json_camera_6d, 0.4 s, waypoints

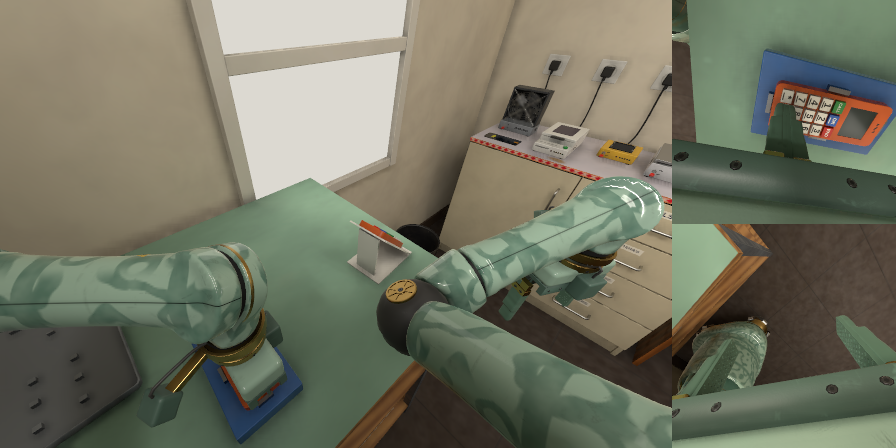R 354 143 479, 0 77 63, 97 -15 18, 110. L -109 219 378, 0 77 64, -67 -47 58, 0. Base. Camera 462, 0 -77 -63
{"right": {"position": [0.354, 0.143, 0.479], "rotation": [-0.231, -0.615, 0.754, 0.973, -0.147, 0.179], "gripper": 0.110}, "left": {"position": [-0.109, 0.219, 0.378], "rotation": [-0.745, 0.426, -0.514, -0.668, -0.472, 0.576], "gripper": 0.000}, "base": [0.000, 0.000, 0.000]}

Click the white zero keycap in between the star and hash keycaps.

{"right": {"position": [0.354, 0.142, 0.479], "rotation": [-0.231, -0.615, 0.753, 0.973, -0.147, 0.178], "gripper": 0.110}, "left": {"position": [-0.109, 0.220, 0.377], "rotation": [-0.745, 0.422, -0.516, -0.667, -0.471, 0.577], "gripper": 0.000}, "base": [0.000, 0.000, 0.000]}
